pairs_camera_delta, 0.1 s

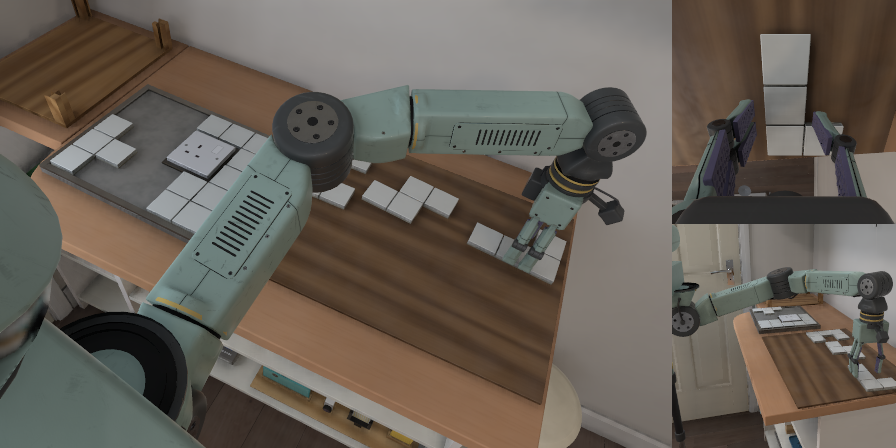R 309 31 792, -10 63 77, 49 -64 59, 63. Base. Camera 644, 11 -63 -77

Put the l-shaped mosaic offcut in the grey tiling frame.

position x=+0 y=+1 z=+2
